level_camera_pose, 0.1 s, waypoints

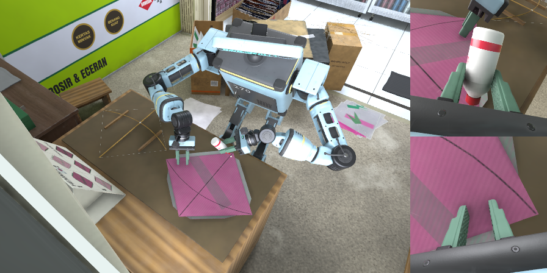R -92 1011 728, -1 93 -36, -100 0 2, 30. L 86 957 770, -89 45 1, 1 0 100, 36. Base. Camera 1034, 1 75 66, 100 -1 0
R477753432499593464400500502030 L522739442411545501501500600036 B500500500

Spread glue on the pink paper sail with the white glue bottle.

R477754432499593464400500502029 L521742442411545501501500600000
